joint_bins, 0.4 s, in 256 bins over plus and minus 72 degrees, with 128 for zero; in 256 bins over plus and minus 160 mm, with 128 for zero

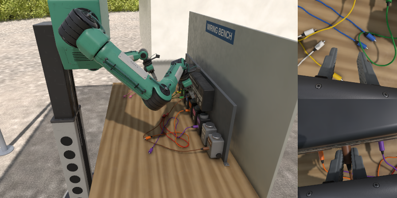R joints 46 8 -70 86 22 -86 66, 612 46 207, 43 0 -90, 0 -100 1, 14. L joints -20 30 14 117 32 -76 3, 430 451 174, 42 0 -91, 1 -100 0, 35. Torso joints 904. Base. Camera 280 -1105 755, 6 90 -44, 100 -7 -2

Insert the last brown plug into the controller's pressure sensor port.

128 128 128 128 128 128 127 73 128 128 128 128 128 128 128 82 128 128 128 128
